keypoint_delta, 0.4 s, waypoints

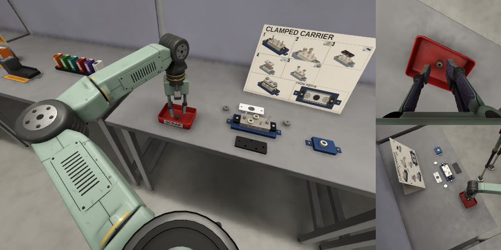R -40 447 497, 0 100 0, -99 0 -10, 35. Camera 497, 0 73 68, 100 0 0

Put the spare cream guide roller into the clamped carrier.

R569449481504501507497501492
